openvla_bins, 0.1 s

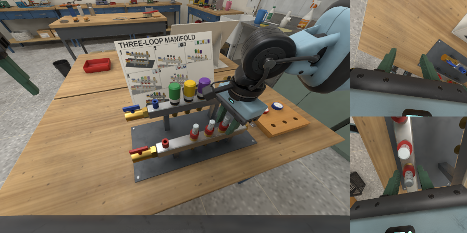R 154 26 363, -1 66 75, -38 -70 61, 40. L -329 -46 233, 0 66 75, 82 -42 38, 56. Base. Head 0 49. Camera 407, 0 -66 -75

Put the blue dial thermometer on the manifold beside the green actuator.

128 122 121 128 128 128 92 128 128 128 128 128 128 129 128 128 128 128 128
